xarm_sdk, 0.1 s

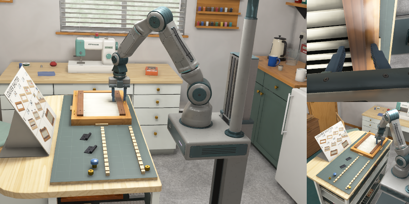R 405 -292 60, 0 0 -100, -100 3 0, 49. Base. Camera 624 1550 708, -21 -92 -33, -98 20 6
arm.set_servo_cartesian([405.5, -291.7, 60.5, 179.9, -0.1, -91.4])
arm.set_gripper_position(381)
base.move(0.0, 0.0, 0.0)

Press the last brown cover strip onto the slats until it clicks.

arm.set_servo_cartesian([405.0, -290.8, 60.4, 179.9, -0.2, -91.5])
arm.set_gripper_position(544)
